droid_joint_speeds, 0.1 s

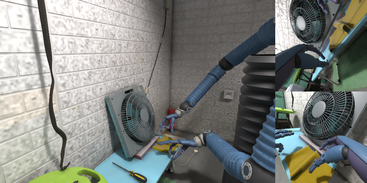R joints 60 48 -102 89 -122 -8 -139, 628 -164 352, -7 59 -81, 90 39 20, 46, tips 15 -2 143, 15 84 142, 7 35 81, -9 32 71. L joints 19 11 -68 84 -55 -91 81, 514 4 289, 36 48 -80, -86 -16 -48, 62, tips 23 -44 146, 23 -73 143, 4 -169 121, -17 -160 115. Torso joints 229. Camera 249 860 915, 51 -83 -24, -86 -52 -1

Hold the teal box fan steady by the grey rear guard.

[0.00, 0.00, 0.00, 0.00, 0.00, 0.00, 0.00, 0.61, 0.000, 0.000, 0.000, 0.000, 0.000, 0.000, 0.000, 0.000, 0.000, 0.000, 0.000, 0.000, 0.01, 0.01, -0.03, -0.04, -0.05, 0.04, 0.05, 0.44, -0.004, 0.034, 0.000, 0.000, 0.000, 0.000, 0.000, 0.000, 0.000, 0.000, 0.000, 0.000, 0.000]
